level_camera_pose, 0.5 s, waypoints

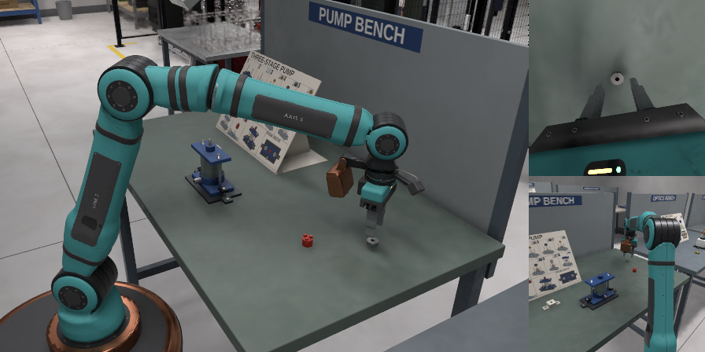R 252 638 959, 0 100 0, -51 0 -86, 46. Camera 694, 0 47 88, 100 0 0
R563659490500600500449500414046

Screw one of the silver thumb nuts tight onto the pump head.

R563669490500600500449500414046
